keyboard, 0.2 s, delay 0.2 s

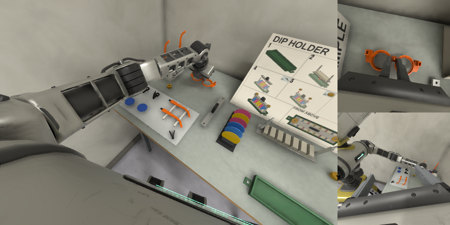R 309 54 120, -92 21 32, 27 -23 93, 110. L 183 419 530, 34 86 37, 73 0 -68, 17. Base. Head 19 54. Camera 461, 0 81 58, 100 0 0

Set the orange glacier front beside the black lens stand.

L> a23 r7 s37 e2 x5
